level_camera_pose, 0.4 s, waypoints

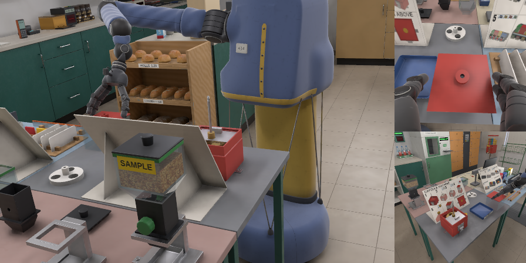R -404 517 1623, -27 79 -55, -89 3 46, 144, tips 0 -83 177, 15 81 179, -15 87 179. Base. Camera 654, -3 36 93, 100 9 0
R399629656473579445411503546144t500500500i500500500m500500500 B500500500

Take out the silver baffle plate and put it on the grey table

R412618652475582448435526572126t500511500i500483500m500502499
